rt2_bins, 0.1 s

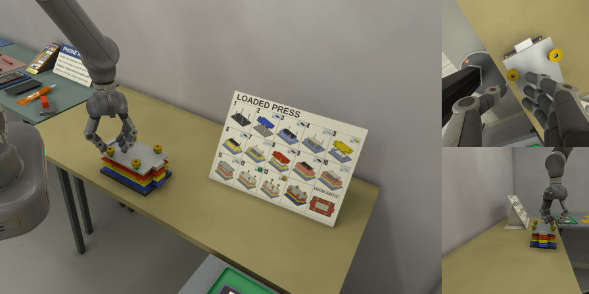R 336 301 142, 0 -5 -100, 100 7 0, 33, tips 0 -29 176, 30 27 178, 0 27 178, -30 26 178. Base. Camera 231 -630 794, 37 72 -58, 91 -41 7

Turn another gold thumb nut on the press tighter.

0 132 124 128 128 128 168 200 128 128 128 128 128 128 128 128 128 128 128 128 128 128 128
